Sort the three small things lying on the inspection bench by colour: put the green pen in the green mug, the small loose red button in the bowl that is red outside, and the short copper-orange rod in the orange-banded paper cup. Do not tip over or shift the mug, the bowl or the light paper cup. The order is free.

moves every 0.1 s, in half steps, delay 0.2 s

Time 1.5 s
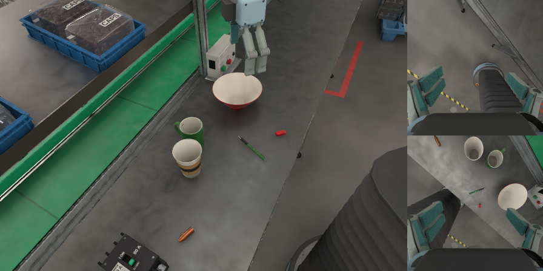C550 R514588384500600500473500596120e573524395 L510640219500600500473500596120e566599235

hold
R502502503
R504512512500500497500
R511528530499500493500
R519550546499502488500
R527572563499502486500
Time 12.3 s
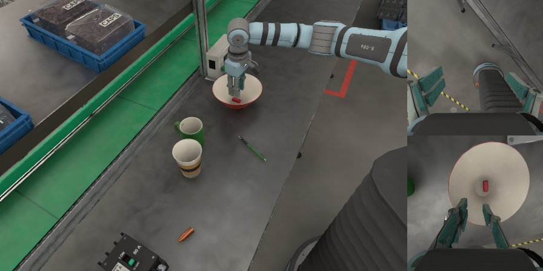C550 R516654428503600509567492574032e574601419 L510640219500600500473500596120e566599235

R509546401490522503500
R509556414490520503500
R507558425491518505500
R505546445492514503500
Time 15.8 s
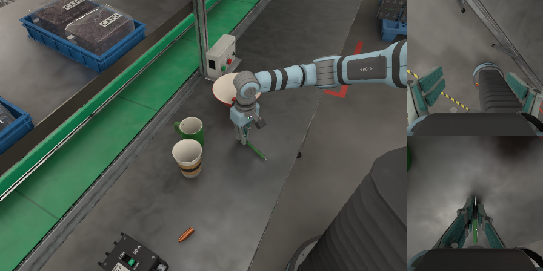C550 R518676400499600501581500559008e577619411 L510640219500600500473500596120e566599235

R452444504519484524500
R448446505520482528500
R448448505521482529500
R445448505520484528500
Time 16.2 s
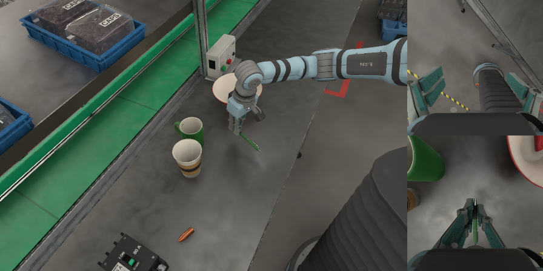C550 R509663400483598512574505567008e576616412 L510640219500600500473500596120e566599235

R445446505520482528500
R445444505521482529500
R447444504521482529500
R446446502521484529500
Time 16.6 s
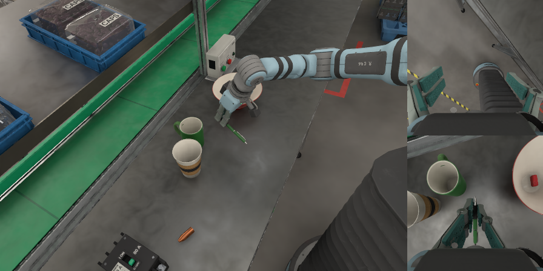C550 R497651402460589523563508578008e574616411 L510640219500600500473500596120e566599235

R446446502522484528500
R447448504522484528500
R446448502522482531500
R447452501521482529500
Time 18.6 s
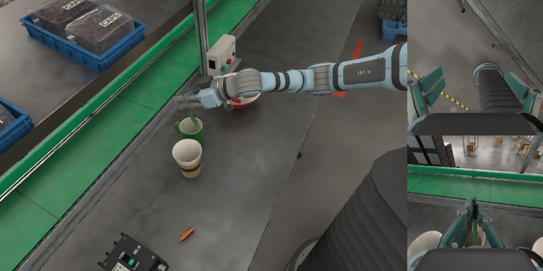C550 R470639403418547531535500594008e574625403 L510640219500600500473500596120e566599235

R502558499
R503546500
R503532500
R500520500500500500522
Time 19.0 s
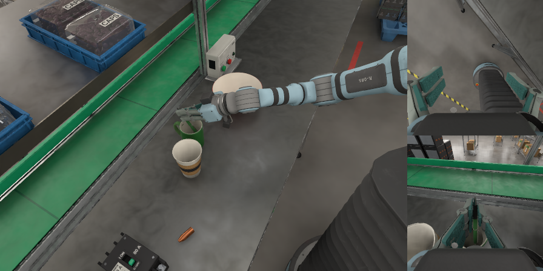C550 R470653403417547531535500594008e576631399 L510640219500600500473500596120e566599235

R500508500
hold
hold
hold
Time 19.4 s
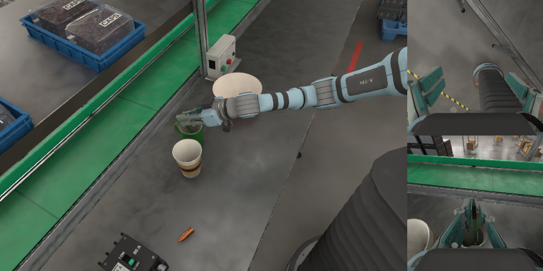C550 R470655403417547531535500594030e576632398 L510640219500600500473500596120e566599235

hold
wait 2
R503486498
R508468497
R515442496
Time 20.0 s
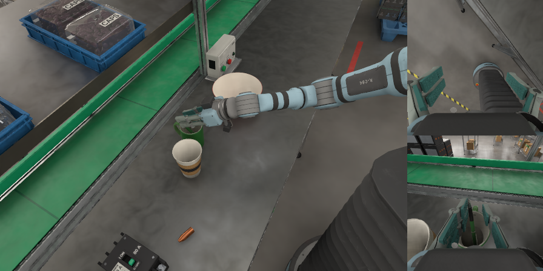C550 R470653403417547531535500594030e576631398 L510640219500600500473500596120e566599235

R518426491500498500500
R515432468498488494500
R508454443497476490500
R502482425494470487500
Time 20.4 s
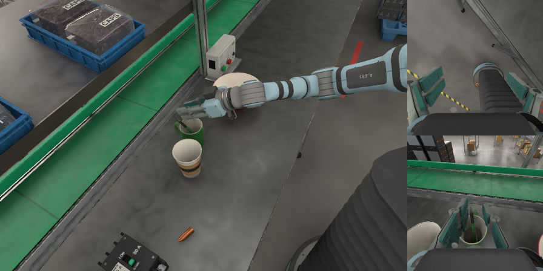C550 R474640398417550526530500595030e576625405 L510640219500600500473500596120e566599235

R500502416493466485500
R498514410494464482500
R499516409494464482500
R500516406494464482500
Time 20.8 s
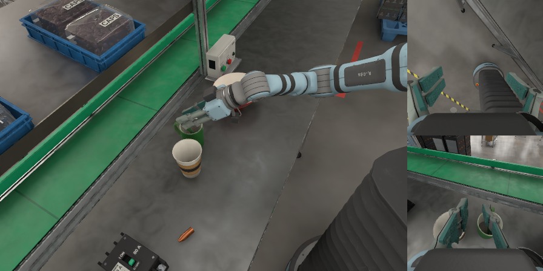C550 R474640381420559505507501600030e573626402 L510640219500600500473500596120e566599235

R501518405494464482500
R502522406492464481500
R504524408491464482500
R505530412492466483500
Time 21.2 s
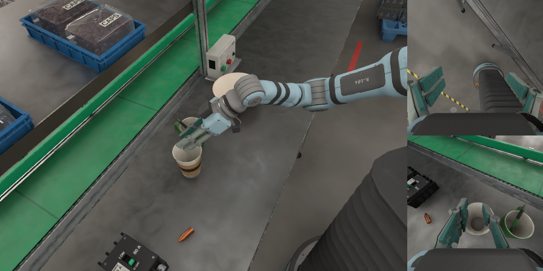C550 R474644362430569483483506598030e566630391 L510640219500600500473500596120e566599235

R507538415492466483500
R508546420491464482500
R509552424491464482500
R509558427492466481500
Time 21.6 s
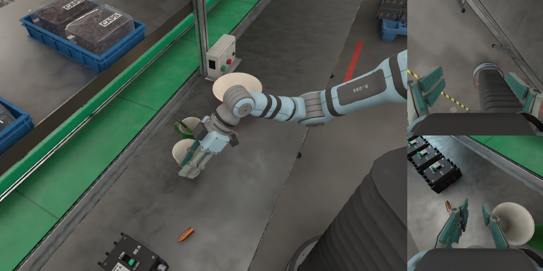C550 R475651347442575466464514592030e561632380 L510640219500600500473500596120e566599235

R511560430494466482500
R512558437492468483500
R511552446493472485500
R506538459496480488500
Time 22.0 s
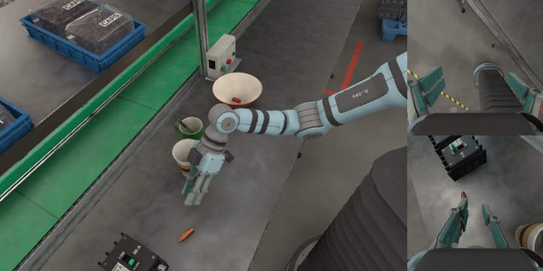C550 R477664333463579451445524580030e556632370 L510640219500600500473500596120e566599235

R505524473498488494500
R504512486500494497500
R503504495
R502500499500500500500
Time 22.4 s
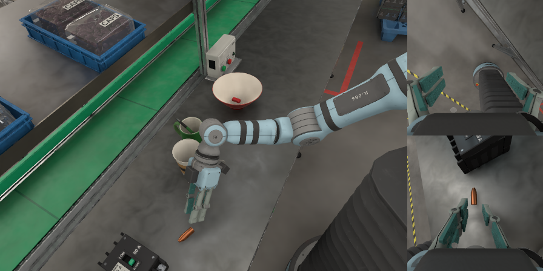C550 R478670327473580446438529573030e553630365 L510640219500600500473500596120e566599235

hold
R499502498
R495514491
R491526482
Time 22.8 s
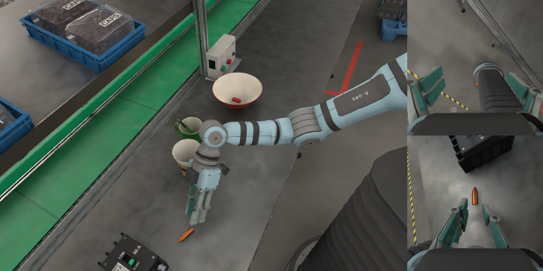C550 R478670327473579446439529573030e553630365 L510640219500600500473500596120e566599235

R489534476500498500500
R489532476
R491526482
R494514489501500502490
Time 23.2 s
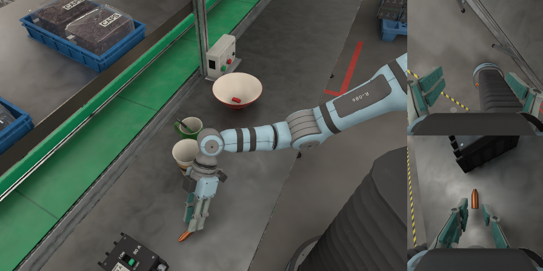C550 R476676322474579445438530572030e550628360 L510640219500600500473500596120e566599235

R498508497
R500506500
hold
hold
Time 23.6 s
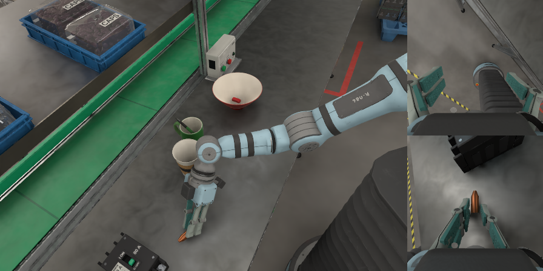C550 R475679321473579445438529573020e550627359 L510640219500600500473500596120e566599235

hold
R500502500499500498490
hold
R500504500
hold
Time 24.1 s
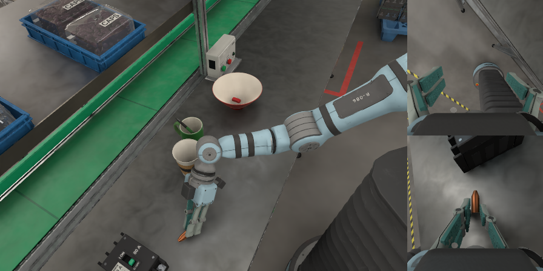C550 R475679321473579445438530572015e549627359 L510640219500600500473500596120e566599235

hold
R500502500500500500494
hold
hold
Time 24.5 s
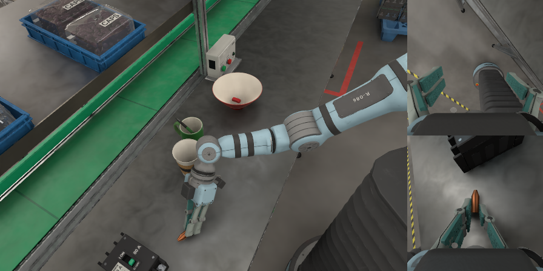C550 R475679321473579445438529572015e549627359 L510640219500600500473500596120e566599235

R501490502
R502476506503500500500
R501458517507490502500
R501448527510480503500
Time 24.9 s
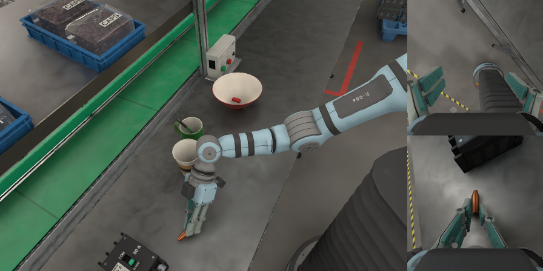C550 R475677321473580446438529573015e550627359 L510640219500600500473500596120e566599235

R500450533515472503500
R499460534518470504500
R496466534519468505500
R497470535519466505500
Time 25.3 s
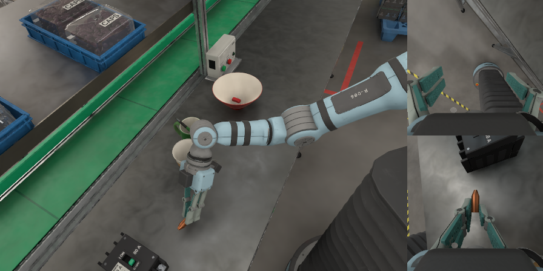C550 R475666328481585451423519562015e546623362 L510640219500600500473500596120e566599235

R499470537519466505500
R499468537519466505500
R498466540519466505500
R498466540519466505500
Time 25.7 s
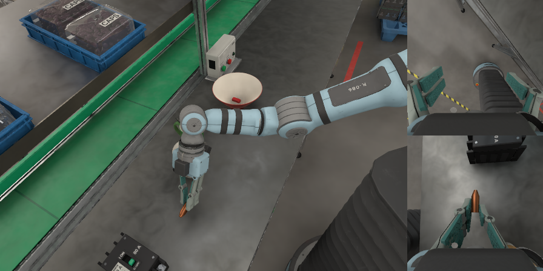C550 R474661335488590458412510546015e541615362 L510640219500600500473500596120e566599235

R498468540519468505500
R497468541521468507500
R498468542521466507500
R499466541521466507500
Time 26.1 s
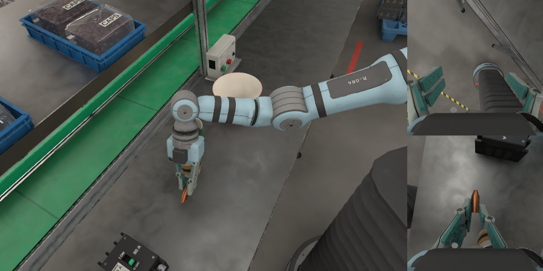C550 R474655343493595468403501524015e538608363 L510640219500600500473500596120e566599235

R498468540519468505500
R498468540521466504500
R498470540521466504500
R498470540519466505500
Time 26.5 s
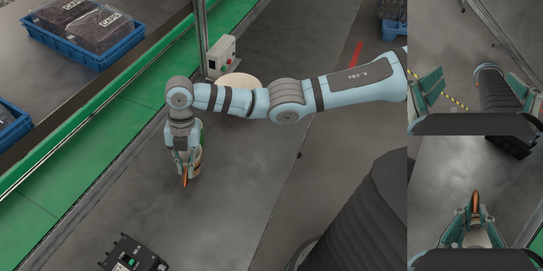C550 R474648352495598480400495500015e535603363 L510640219500600500473500596120e566599235

R495472542519466505500
R495476542521468504500
R495480542521468504500
R495484542519468505500
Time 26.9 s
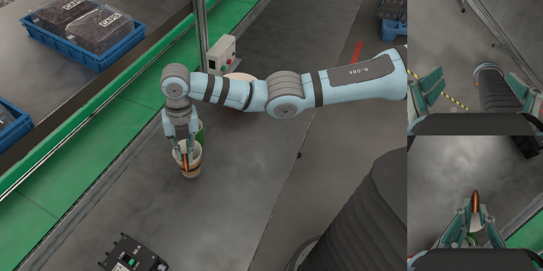C550 R473643360496600493403494475015e534598363 L510640219500600500473500596120e566599235

R494490538518470504500
R496496534518474504500
R497498525514480504500
R498500517510486503500
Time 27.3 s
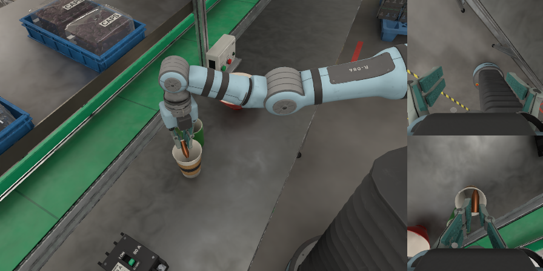C550 R472641369492600506412496453015e534598364 L510640219500600500473500596120e566599235

hold
hold
hold
hold
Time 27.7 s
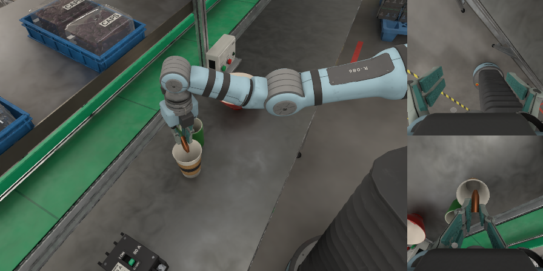C550 R471641371492599509414497449015e534599364 L510640219500600500473500596120e566599235

R500514500
R500532500
R500554500
R502570499
R502574499
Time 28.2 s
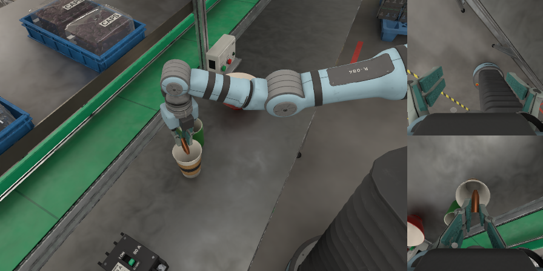C550 R471647371492599509414498449015e535601364 L510640219500600500473500596120e566599235

R502570499
R500560500
R501546502
R500530500
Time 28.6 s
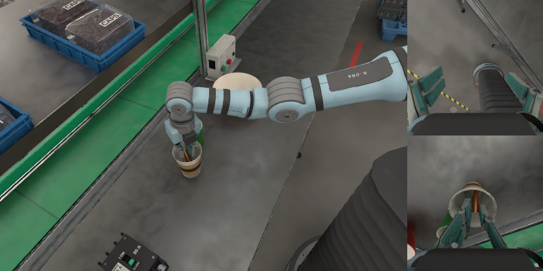C550 R471662370492599509414498449015e536605363 L510640219500600500473500596120e566599235

R500518500
R500508500
R500502500500500500510
R500500500500500500505
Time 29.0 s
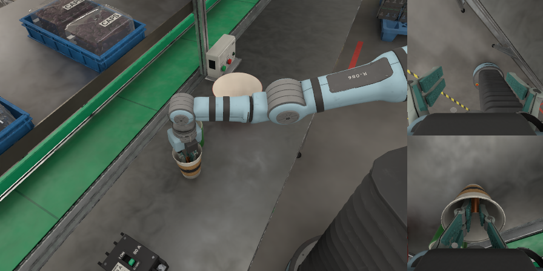C550 R471666371492599509414497449015e536605363 L510640219500600500473500596120e566599235

hold
hold
hold
hold
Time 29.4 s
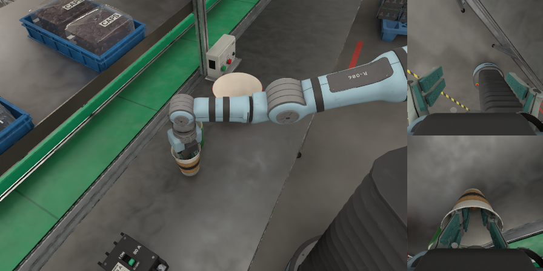C550 R471667371492599509414497449020e536604363 L510640219500600500473500596120e566599235

R500486500
R500470500
R503446500
R503426500
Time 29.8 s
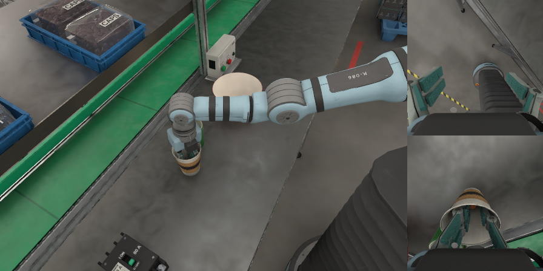C550 R471664371491599509414497449020e536605363 L510640219500600500473500596120e566599235

R500410500
R500404500499500498540
R500406500499500498540
R500416500499500498540
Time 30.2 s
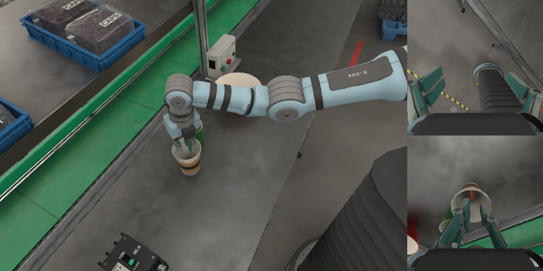C550 R471647371491599509414497449023e535602364 L510640219500600500473500596120e566599235

R500438500502500499540
R503458500502500499535
R504480499
hold
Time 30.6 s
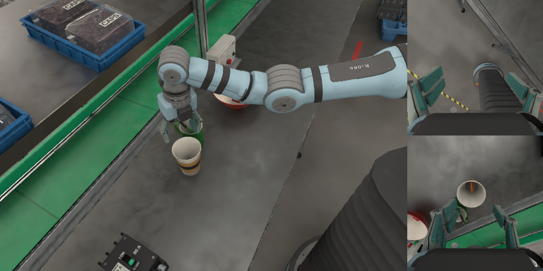C550 R471632371491599509414497449090e533595364 L510640219500600500473500596120e566599235

hold
hold
hold
hold
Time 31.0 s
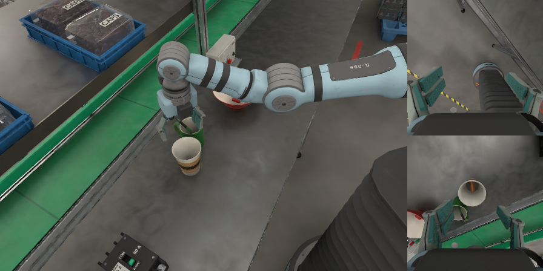C550 R471632371491599509414497449090e533595364 L510640219500600500473500596120e566599235

hold
hold
hold
hold
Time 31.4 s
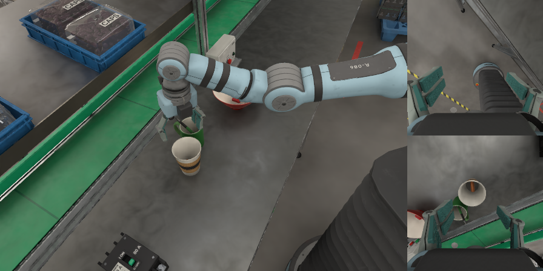C550 R471632371491599509414497449090e533595364 L510640219500600500473500596120e566599235

done
